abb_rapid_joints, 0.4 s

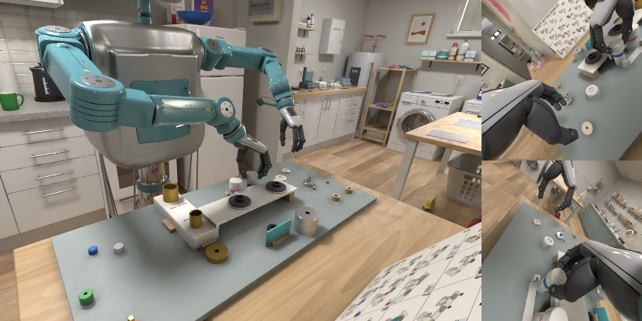R joints 79 10 -96 94 51 -50 38, 429 108 91, 1 2 -100, 53 85 2, 30, tips 14 23 124, 24 69 125, 7 69 125. L joints 49 89 -66 129 51 -42 41, 397 342 122, 2 0 -100, -97 26 -2, 52, tips 15 -13 124, 24 -80 125, 6 -80 126. Torso joints 373. Base. Camera 898 -439 436, -63 67 -39, 71 70 5
T_ROB_R: MoveAbsJ [78.6,9.8,-95.9,94.1,51.4,-50.3,37.7], vmax, fine, tool0;
T_ROB_R: g_MoveTo 30.3;
T_ROB_R: Set_thumb [13.9,23.4,124.2];
T_ROB_R: Set_index [24.0,68.6,124.9];
T_ROB_R: Set_middle [6.7,68.7,125.4];
T_ROB_L: MoveAbsJ [49.3,88.7,-66.0,128.9,51.0,-42.0,40.7], vmax, fine, tool0;
T_ROB_L: g_MoveTo 51.8;
T_ROB_L: Set_thumb [15.4,-13.3,124.5];
T_ROB_L: Set_index [24.1,-80.0,125.4];
T_ROB_L: Set_middle [6.4,-80.2,125.8];
Set_torso [373.2];
Set_base [0.0,0.0,0.0];

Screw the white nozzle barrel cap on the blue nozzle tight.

T_ROB_R: MoveAbsJ [70.6,-1.5,-90.9,93.2,28.1,-87.9,85.8], vmax, fine, tool0;
T_ROB_R: g_MoveTo 15.7;
T_ROB_R: Set_thumb [15.7,32.7,122.7];
T_ROB_R: Set_index [23.3,64.1,123.8];
T_ROB_R: Set_middle [6.5,63.4,124.0];
T_ROB_L: MoveAbsJ [49.3,88.7,-66.0,128.8,51.0,-42.0,40.6], vmax, fine, tool0;
T_ROB_L: g_MoveTo 52.2;
T_ROB_L: Set_thumb [15.5,-13.4,124.5];
T_ROB_L: Set_index [24.0,-80.1,125.4];
T_ROB_L: Set_middle [6.3,-80.2,125.7];
Set_base [-0.1,0.1,0.0];
